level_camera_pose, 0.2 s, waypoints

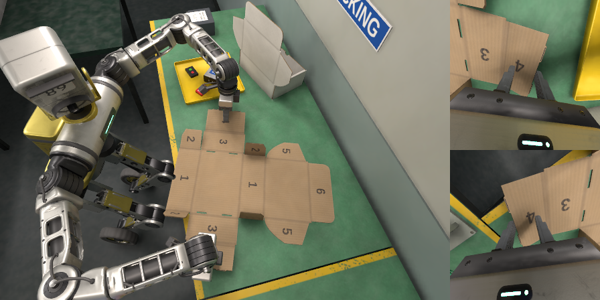R -46 831 121, 1 100 6, 11 -7 99, 41. L 11 830 650, -1 100 -6, 10 6 99, 41. Base. Camera 881, 0 86 50, 100 -1 0
R489708280501600506511493599041 L503708412499600494510506599041 B500500500

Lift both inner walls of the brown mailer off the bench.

R489703287501600509510491599040 L502703406499600491511509599040
